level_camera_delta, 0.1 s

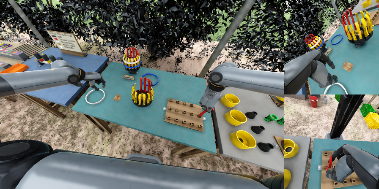R 390 476 275, 46 87 14, -64 44 -63, 10, tips 17 27 123, 25 65 125, 6 43 75, -13 40 66. L -278 467 421, 0 100 -1, -64 0 -77, 10, tips 17 -27 124, 25 -65 125, 6 -44 75, -13 -40 66. Base. Camera 621, 0 79 61, 100 0 0

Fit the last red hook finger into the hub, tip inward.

R500501500500500500501t500500500i500500500m500500500r500500500 L500500500t500500500i500500500m500500500r500500500 B500500500
